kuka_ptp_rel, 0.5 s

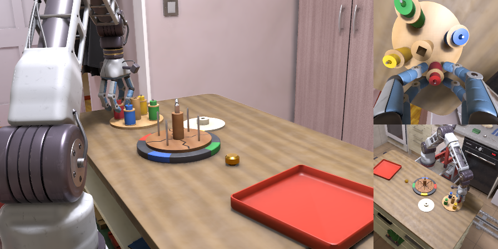R joints -62 37 80 0 62 -152, 611 569 51, 0 1 -100, -83 -56 -1, 28, tips 18 -22 146, 18 22 147, -18 22 146, -18 -23 146. Torso joints 323. Base. Camera 251 -664 373, 42 86 -30, 89 -44 -4

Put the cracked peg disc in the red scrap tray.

PTP_REL {A1 0.00, A2 -1.73, A3 -2.72, A4 -0.01, A5 4.44, A6 0.02}
GRIP(28.1)
